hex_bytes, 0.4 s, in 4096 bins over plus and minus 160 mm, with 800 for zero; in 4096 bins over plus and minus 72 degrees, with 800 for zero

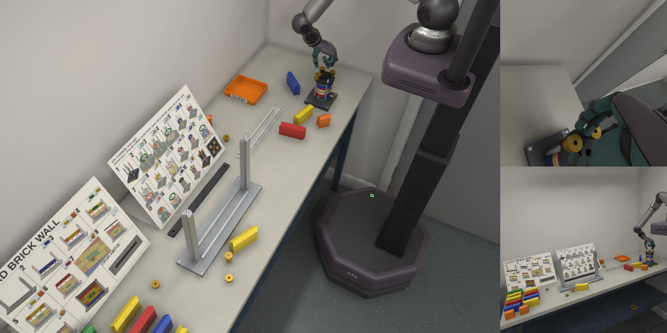R 302 1093 1488, -1 100 0, 99 1 17, 29, tips 15 25 124, 24 69 125, 7 69 125, -10 40 66, -21 39 60. Base. Camera 1258, 0 76 65, 100 0 0

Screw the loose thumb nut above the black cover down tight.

7F78008008017FC28CB0B800800800800800800800800800800800800800800800800800800
